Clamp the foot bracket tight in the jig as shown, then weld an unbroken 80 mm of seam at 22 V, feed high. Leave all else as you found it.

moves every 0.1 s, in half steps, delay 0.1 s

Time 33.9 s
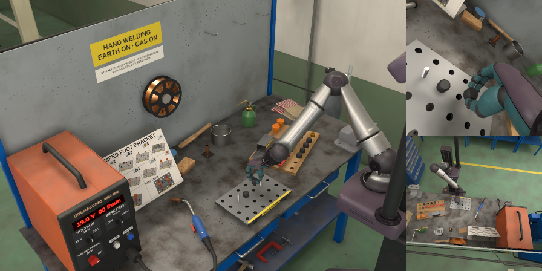C535 R543816603500600500432500574020t516530624i524565625m506566625r490543556l478541551e623703615

R500524498
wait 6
R504498500
hold
hold
R504502502
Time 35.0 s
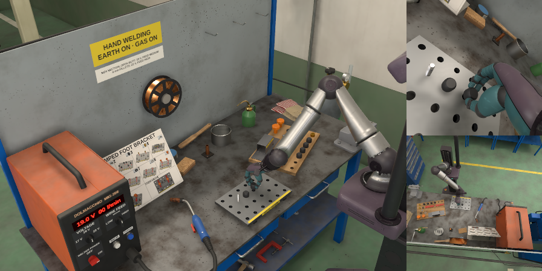C535 R543821603500600500432500574020t516530624i524565625m506566625r490543556l478541551e619707616

R502508502
R502516502
R502518502
R504520500
R504520500
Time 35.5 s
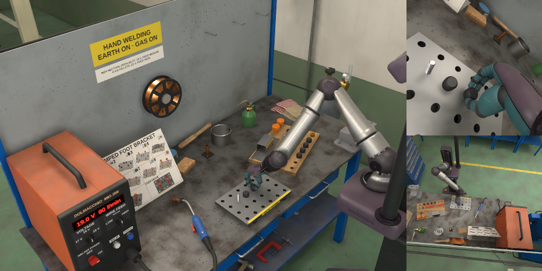C535 R543824603500600500432500574020t516530624i524565625m506566625r490543556l478541551e618709616

R502514500
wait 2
Rt503525491i498488496m499488495
Rt501509498i499496499m500496499
Rt500499500i500501500m500501500
R504504500t500497500i500503500m501503500
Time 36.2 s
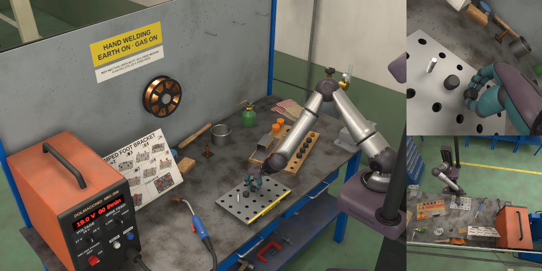C535 R543826603500600500432500574022t516529624i523566625m506566625r490543556l478541551e616711617

Rt500496500i500505500m500505500
R504500500t500493500i500507500m500506500r500498504l500500503
Ri500504500m500504500r500499503l500499503
Rt500497500i500501500m500501500r500498506l501498506
R502494500m500499500r500499504l500499503
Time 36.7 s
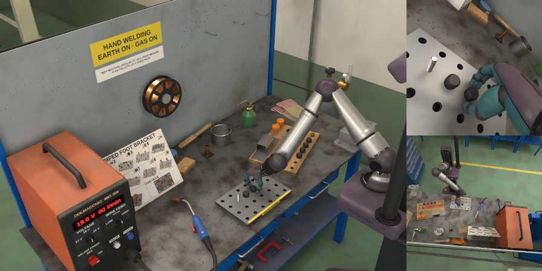C535 R543826603500600500432500574037t516522624i524573625m506573625r490541559l478541554e616711617

R502480500l500500503
R504458502r500500502l500500502
R510434507r500500502
R519420515r500500502e556446489
R544432540r500500502l500500501e574446496
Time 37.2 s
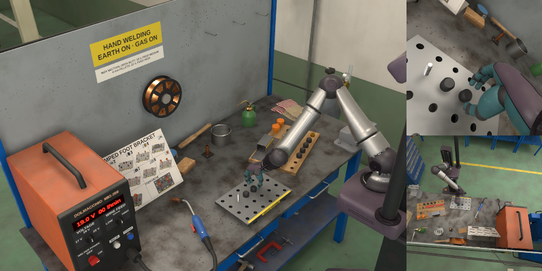C535 R543819604500600500432500574036t516522624i524572625m506572625r490540564l478540558e619707616

R569456564e586452506
R588480584e593460509
R595490589e591468509
R595496589e588474505
R597498589l501499501
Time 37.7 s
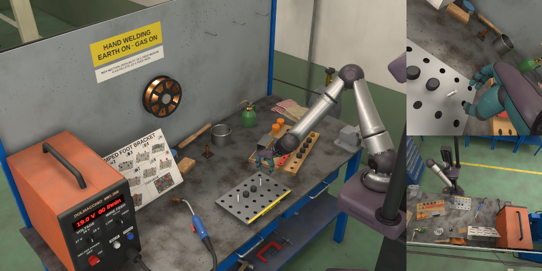C535 R559811619500600500432500574036t516522624i524572625m506572625r490540565l478540559e637696616

R597500591
R597500591
R597500589
R595498589
R595498589
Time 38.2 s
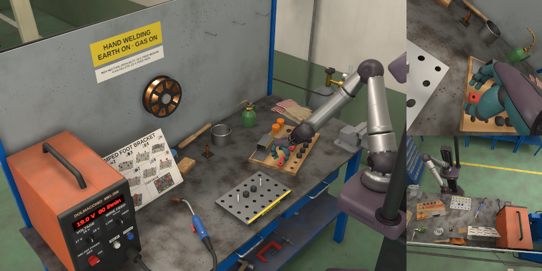C535 R579811638500600500432500574036t516522624i524572625m506572625r490540566l479539560e655692616

R595500589
R595502591
R593504589
R582520576
R567536561
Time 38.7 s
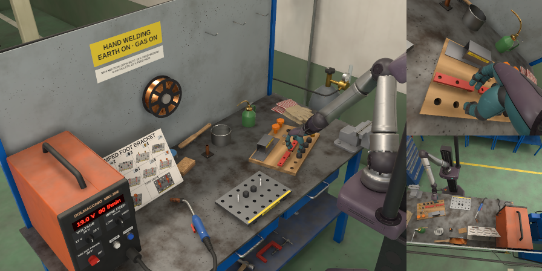C535 R599812658500600500432500574036t516522624i524572625m506572625r490540566l479539560e668691614

R544548540
R525544523
R510530507
hold
hold
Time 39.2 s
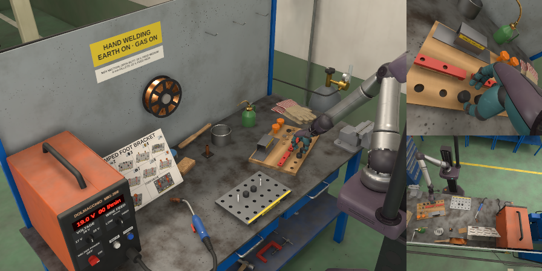C535 R607820665500600500432500574036t516522624i524572625m506572625r490540566l479539560e678700622

R500500498
hold
hold
R500512498
R500526500e511528523
R502536500e516540531
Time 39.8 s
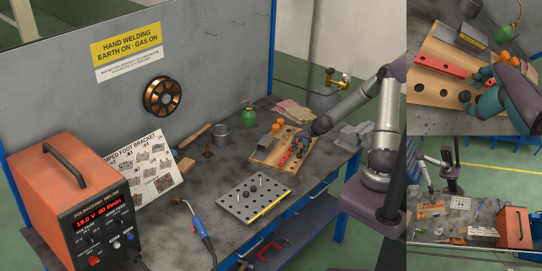C535 R607822665500600500432500574036t516522624i524572625m506572625r490540566l479539560e679701623

R502536500e516540529
R502524498
hold
R500502498
R500500498t499505500i500495500m500495500
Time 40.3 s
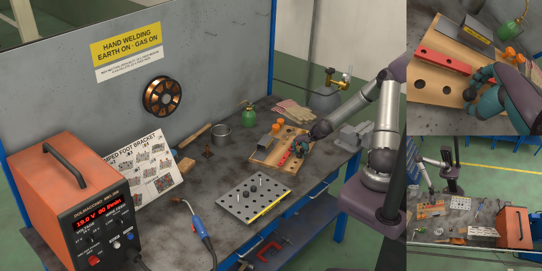C535 R607828665500600500432500574036t516522624i524572625m506572625r490540566l479539560e681708628

Rt499512500i500489500m500489500
Rt500508500i500492500m500492500
Rt501507498i500498499m500498499l500501499
Rt502519493i499493497m500493496r500500497l500500498
Rt504531487i498487495m499487493l500500497
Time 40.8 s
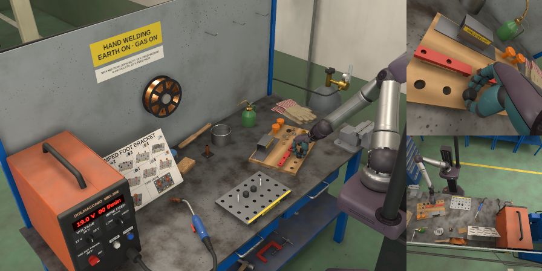C535 R607828665500600500432500574023t515528624i524566625m506566625r490540566l479539559e681708629

Rt503530487i498485495m499486493r500500497l501500497
Rt503530487i497482494m500484493r500500497
Rt503530488l501501498
Rr500500497l500500498
Rt503530487l500500498
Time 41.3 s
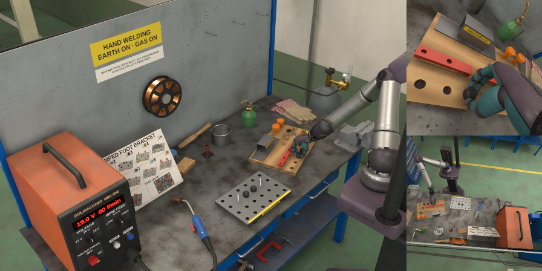C535 R607828665500600500432500574021t515530624i524566625m506565624r491540561l479540555e681708629

Rr499500497l500500498
hold
Rr500501498l500501498
hold
R500498496
Rr499501499l500501499
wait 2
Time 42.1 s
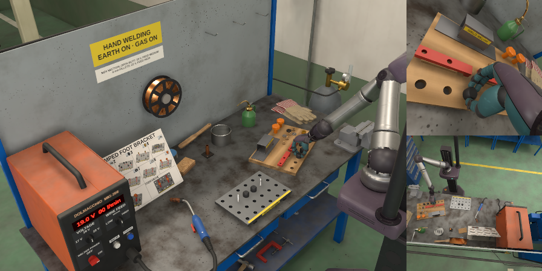C535 R607828665500600500432500574021t515530624i524566625m507565624r490541556l478541551e681708629

R500484498r500502499
R500468498
R500450498
R500440496
R491422488
R481412475
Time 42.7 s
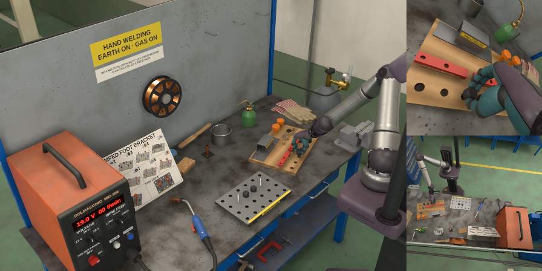C535 R607821665500600500432500574021t515530624i524566625m507565624r490543556l478541551e678701623

R457424446e423420414
R434448421e437448437
R419476402e452476468
R414490396e457492490
R414498394e454500500
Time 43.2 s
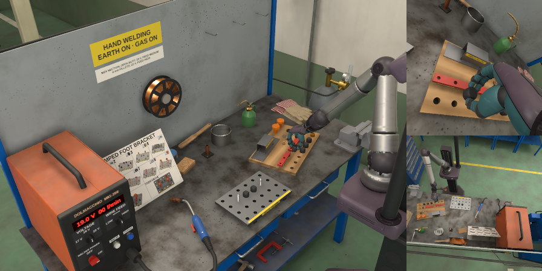C535 R596808653500600500432500574021t515530624i524566625m507565624r490543556l478541551e665687609

R414498394
R414498394
R414498394
R414498394
R412498394
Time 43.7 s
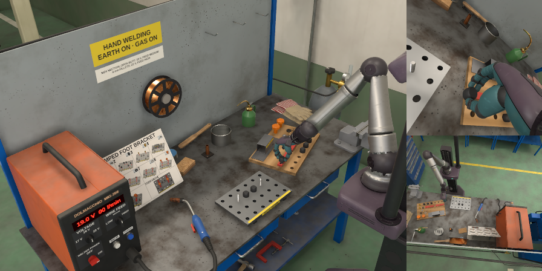C535 R577807631500600500433500574021t515530624i524566625m507565624r490543556l478541551e654687609

R414498394
R414498392
R414498394
R414498394e410534495
R414498394
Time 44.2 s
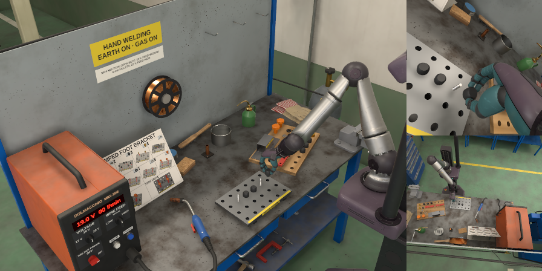C535 R558807608500600500433500574021t515530624i524566625m507565624r490543556l478541551e636691609

R414498394
R414498396
R414500396e408544469
R414504396e408550465
R419512400e410554459
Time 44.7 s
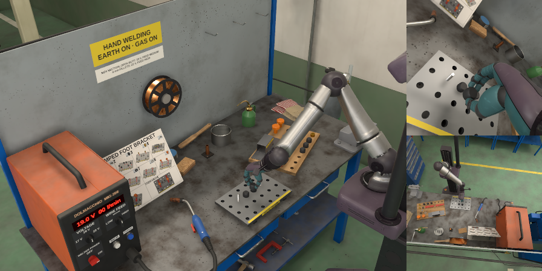C535 R538808585500600500432500574021t515530624i524566625m507565624r490543556l478541551e616699604

R432534415e414558460
R451554436e424560466
R472562463e443554479
R487554483
R498534494
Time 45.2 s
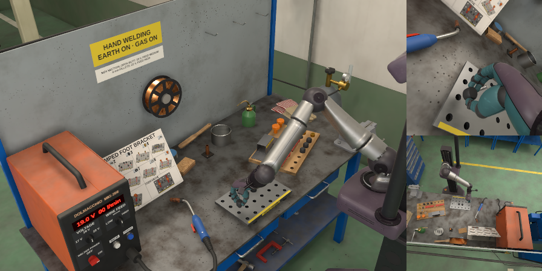C535 R524816569501600500432500574021t515530624i524566625m507565624r490543556l478541551e599711597

R502516498
hold
hold
hold
hold
hold
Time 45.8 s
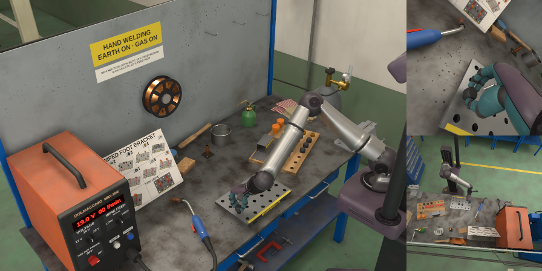C535 R523821568500600500432500574021t515530624i524566625m507565624r490543556l478541551e596714596

R504496502
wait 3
R504502502
R504508504
R504516504
R502520502
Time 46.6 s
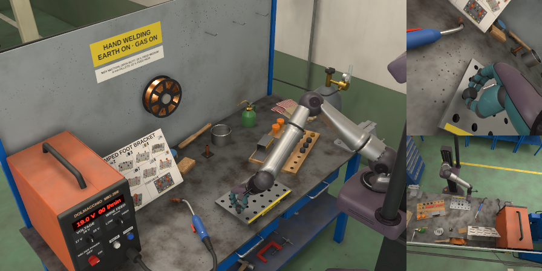C535 R524821568500600500432500574021t515530624i524566625m507565624r490543556l478541551e596715597

R502522500
R502520500
R504514500
hold
hold
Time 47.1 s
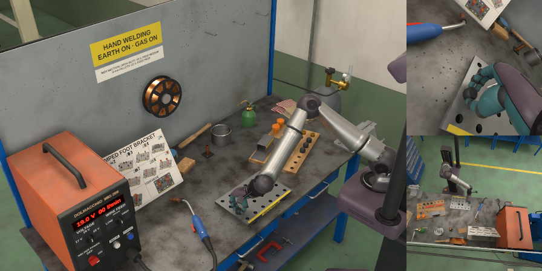C535 R524826569500600500432500574021t515530624i524566625m507565624r490543556l478541551e594717596

Rt502523492i498487496m499488496
Rt500508498i499495499m500496499
Rt500499500i500501500m500501500
Rt500497500i500503500m501503500
Rt500496500i500505500m500505500
Rt500493500i500506500m500506500r500498504l500500503
Ri500503500m500504500l500499503
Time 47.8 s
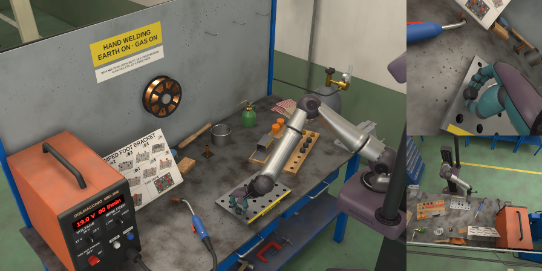C535 R524826569500600500432500574027t515527624i524570625m507569625r490543556l478541551e594717596

Rt500497500i499500500m500501500r500498507l501498506
R502494500i500499500l500499503
R502478500r500500504l500500503
R504456502m500500501r500500502l500500502
R511432509t500500501r500500502e533462510
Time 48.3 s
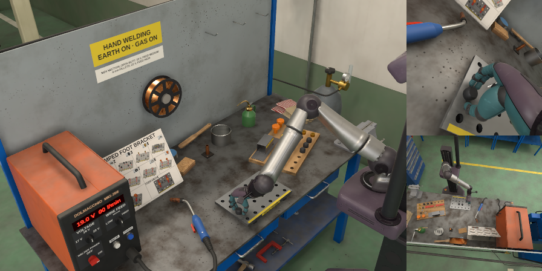C535 R524825569500600500432500574036t515522624i524572625m507572625r490540563l478540557e595717596

R521420521r500500502e547452518
R543432548l501500501e564446531
R564456575e574446538
R581480594e580452544
R587492602l500499501e584456544
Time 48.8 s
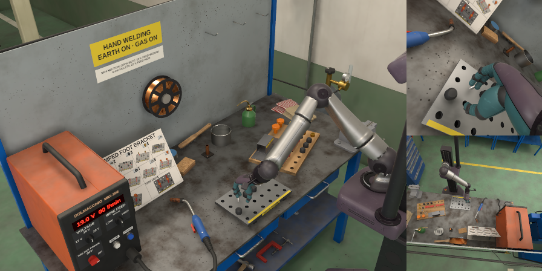C535 R530812576500600500432500574036t515522625i524572625m507572626r490541566l479540559e606706601

R589498603e584460540
R589498603e586462534
R589500601e588466527
R589498601e587468523
R589498603e587470518
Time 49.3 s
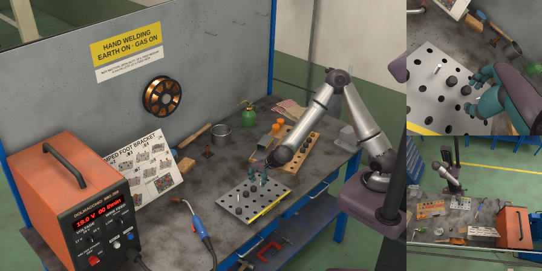C535 R548811598500600500432500574036t515522625i524572625m507572626r490541566l479539560e624697609

R587498604e585472514
R587500604e583478510
R587500602
R589498603
R589498601
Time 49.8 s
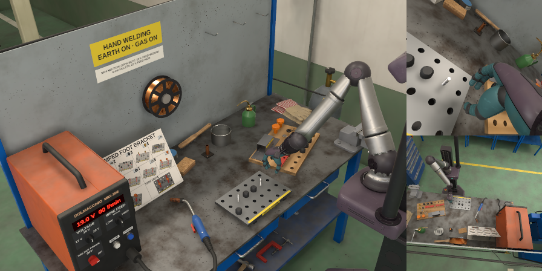C535 R567811621500600500432500574036t515522625i524572625m507572626r490541566l479539560e643691612

R589498603
R587498602
R587498604
R587498604
R589500603
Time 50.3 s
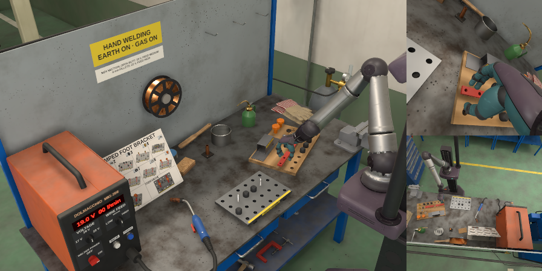C535 R586811643500600500432500574036t515522625i524572625m507572626r490541566l479539560e658689612

R587500602
R587500602
R585504600
R577518588
R562536571
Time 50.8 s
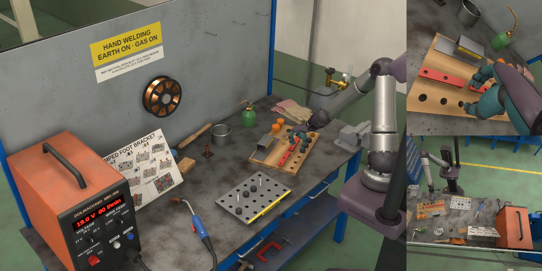C535 R604812665500600500432500574036t515522625i524572625m507572626r490541566l479539560e667690613

R542546546
R523546525
R509530510
hold
hold
